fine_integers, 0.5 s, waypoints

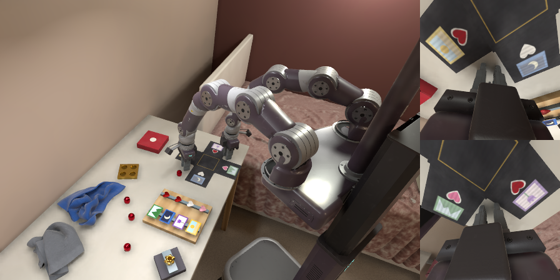R 467 8 773, 0 1 -100, 97 -23 0, 20. L 517 224 772, 0 0 -100, -97 23 0, 20. Base. Camera -216 736 1676, 58 -51 -63, -60 -79 9
46722,830,77348,-24589,-19464,-43,1960,51714,22353,77234,-19520,24588,33,2003,0,0,0

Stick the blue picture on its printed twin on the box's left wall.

46722,830,78948,-24663,-19374,63,1894,51714,22353,79034,-19348,24766,-3,2003,31,6,-1
